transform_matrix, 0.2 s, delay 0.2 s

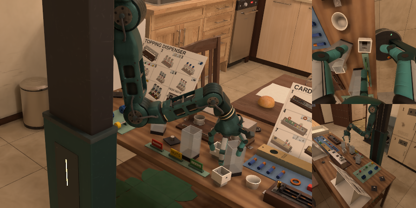R 280 -301 128, 1 0 -100, -79 62 0, 89, tips 0 -53 152, 46 27 152, -46 26 152. Base. Camera -810 -867 883, 70 57 -43, 65 -76 6
matrix: -0.619 -0.785 0.005 0.280 -0.785 0.619 0.001 -0.301 -0.004 -0.004 -1.000 0.128; gripper: 0.089; thumb: 0.000 -0.053 0.152; index: 0.046 0.027 0.152; middle: -0.046 0.026 0.152
base: 0.000 0.000 0.000

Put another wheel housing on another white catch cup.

matrix: -0.644 -0.765 -0.003 0.277 -0.765 0.644 -0.001 -0.305 0.003 0.002 -1.000 0.084; thumb: 0.000 -0.054 0.152; index: 0.047 0.027 0.152
